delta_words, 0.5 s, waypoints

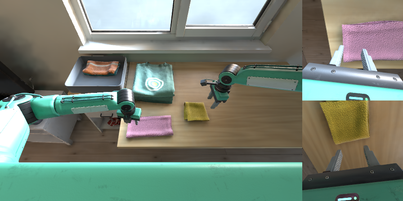R 339 592 411, 0 100 1, -1 -1 100, 55. L -106 641 313, 0 100 0, 99 0 -17, 45. Base. Head 0 54. Camera 1455, 0 81 58, 100 0 0

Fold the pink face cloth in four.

R right 40 away 3 tipaway 0 L right 1 down 27 near 6 ccw 13 B500500500
